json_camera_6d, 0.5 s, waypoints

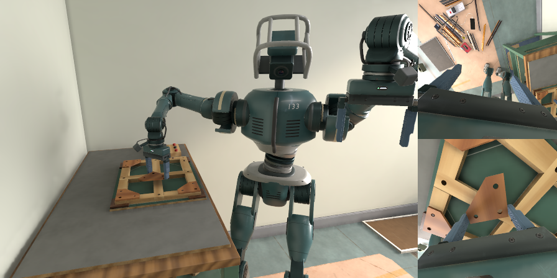R -212 144 1128, 1 96 28, -83 -15 54, 85. L 344 -2 574, 1 96 28, -95 -8 32, 110. Base. Camera 529, -1 -96 -28
{"right": {"position": [-0.212, 0.144, 1.128], "rotation": [-0.559, 0.235, -0.795, -0.829, -0.146, 0.539], "gripper": 0.085}, "left": {"position": [0.344, -0.002, 0.574], "rotation": [-0.326, 0.266, -0.907, -0.945, -0.080, 0.317], "gripper": 0.110}, "base": [0.000, 0.000, 0.000]}

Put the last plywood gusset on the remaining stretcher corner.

{"right": {"position": [-0.212, 0.143, 1.128], "rotation": [-0.558, 0.234, -0.796, -0.830, -0.146, 0.539], "gripper": 0.076}, "left": {"position": [0.344, -0.002, 0.574], "rotation": [-0.326, 0.267, -0.907, -0.945, -0.080, 0.317], "gripper": 0.110}, "base": [0.014, 0.016, -0.210]}
